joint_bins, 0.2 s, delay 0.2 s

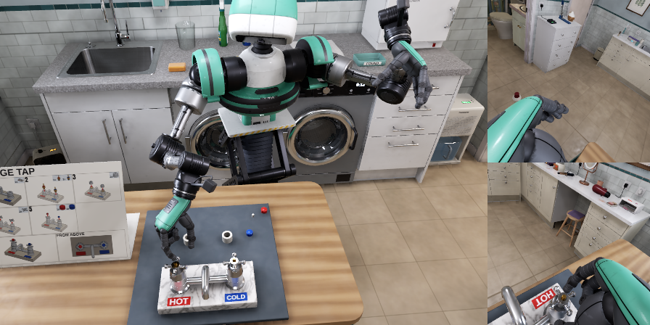R joints 45 37 -14 92 10 -97 78, 607 -407 171, 33 12 -94, 35 -94 1, 24, tips 13 19 124, 20 72 126, 7 44 67, -10 42 60, -21 39 54. L joints 84 41 -26 107 57 -107 102, 525 192 480, 43 -65 -63, -72 -67 19, 96, tips 15 12 123, 21 -106 124, 4 -106 125, -13 -107 122, -28 -104 102. Torso joints 290. Base. Camera 1210 -414 923, -75 22 -63, 28 96 -1

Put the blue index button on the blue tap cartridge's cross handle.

114 134 127 147 149 137 97 82 128 128 128 128 128 128 128 127 128 128 128 129 128 128 129 128 128 128 128 128 128 128 255 128 128 128 128 128 128 128 128 128 128 128 128 128 128 128 128 128 128 128
